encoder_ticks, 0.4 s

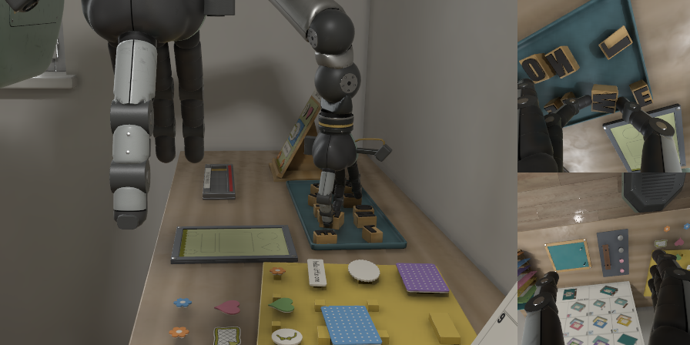R joints 6 125 -9 121 -69 28 32, 366 -482 291, 0 0 -100, 0 100 0, 126, tips 0 -75 145, 23 74 147, 0 74 147, -23 74 147. L joints 99 17 -129 83 -57 12 -137, 579 143 46, 1 4 -100, -40 -91 -4, 32, tips 0 26 145, 23 -95 136, 0 -24 146, -23 -96 134. Torso joints 779. Base. Camera 434 -887 398, 1 96 -26, 100 -1 1
2116,3466,1943,3428,1265,2366,2411,126,0,-75,145,23,74,147,0,74,147,-23,74,147,3173,2236,581,2987,1403,2180,490,32,0,26,145,23,-95,136,0,-24,146,-23,-96,134,779,0,0,2048

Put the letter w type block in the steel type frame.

2115,3465,1942,3428,1266,2364,2411,126,0,-75,145,23,74,147,0,74,147,-23,74,147,3186,2256,626,3002,1352,2177,478,18,0,22,144,23,-94,136,0,-18,145,-23,-91,138,780,0,0,2048
